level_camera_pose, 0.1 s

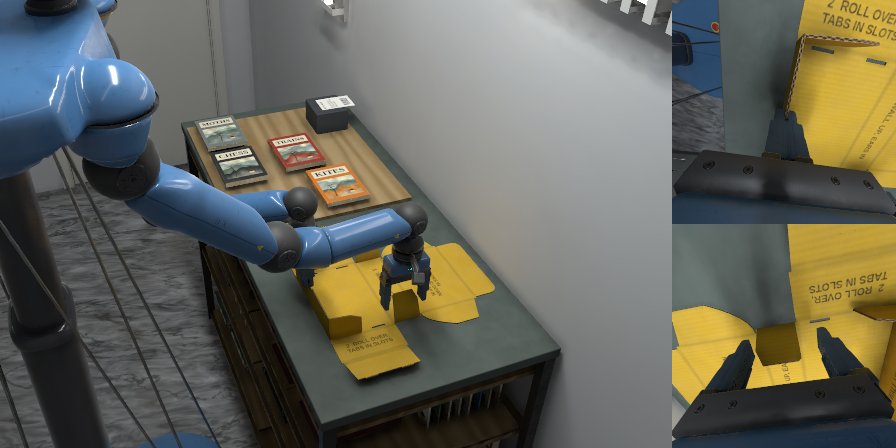R 164 1119 1243, 0 100 0, -93 0 -37, 82. L -59 1122 1307, 4 100 2, 93 -5 37, 3. Base. Camera 1189, 0 59 81, 100 -1 0
R541780561500600500407500463082 L485781577504600502593495537003 B500500500

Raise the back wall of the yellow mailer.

R544787560500600500407500463082 L485781577504600502593496537000
